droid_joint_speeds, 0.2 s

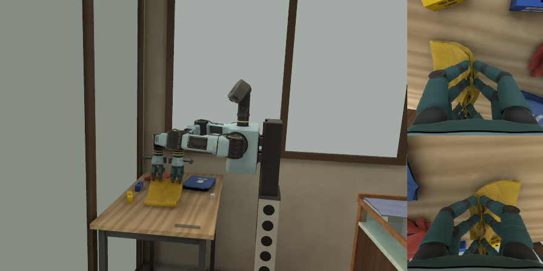R joints 92 22 -99 105 91 -78 -8, 404 -8 911, -1 6 -100, -1 100 6, 1, tips 18 -3 131, 19 14 132, -19 23 130, -19 3 129. L joints 94 5 -103 67 -84 83 -18, 520 0 913, 0 6 -100, 20 -98 -6, 2, tips 18 4 130, 19 -15 131, -19 -17 130, -19 2 130. Torso joints 684. Base. Camera -53 1647 1450, 18 -97 -16, -98 -19 4

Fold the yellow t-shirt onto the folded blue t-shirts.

[0.06, -0.03, -0.02, 0.00, 0.03, -0.01, 0.00, 1.00, 0.000, 0.000, 0.000, 0.000, 0.000, 0.000, 0.000, 0.000, 0.000, 0.000, 0.000, 0.000, 0.02, 0.01, 0.01, 0.01, 0.01, 0.02, 0.00, 1.00, 0.000, 0.000, 0.000, 0.000, 0.000, 0.000, 0.000, 0.000, 0.000, 0.000, 0.000, 0.000, 0.000, 0.000, 0.000, 0.00]
